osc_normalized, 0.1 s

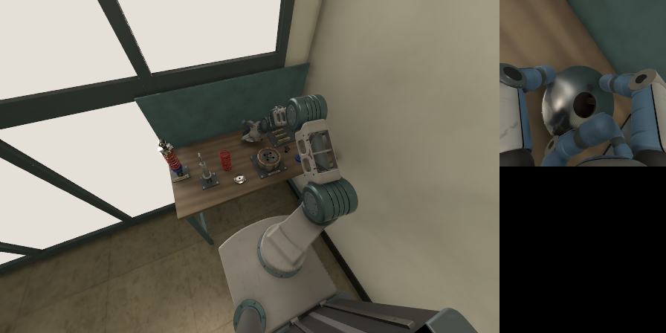R 701 -168 30, 61 11 -78, 17 -99 0, 103, tips 0 -59 157, 43 0 157, 0 63 158, 24 0 98. Base. Camera 7 135 748, 54 -23 -81, -39 -92 0

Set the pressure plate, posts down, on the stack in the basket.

[-0.001, -0.003, 0.012, 0.000, 0.000, 0.000, -0.10, 0.000, 0.000, 0.000, 0.000, 0.000, 0.000, 0.000, 0.000, 0.000, 0.000, 0.000, 0.000, 0.000, 0.000, 0.000]
